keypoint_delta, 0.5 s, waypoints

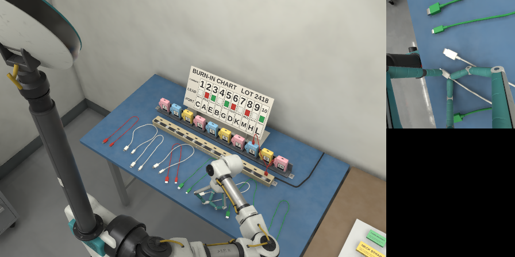R 3 1538 882, -33 94 -7, 93 34 17, 16, tips 0 -27 168, 7 2 167, -7 2 167. Base. Camera 2300, -3 75 66, 100 4 0

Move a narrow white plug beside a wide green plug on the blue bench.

R502494500505501500496498499t500510500i500502500m500502500 B500499500
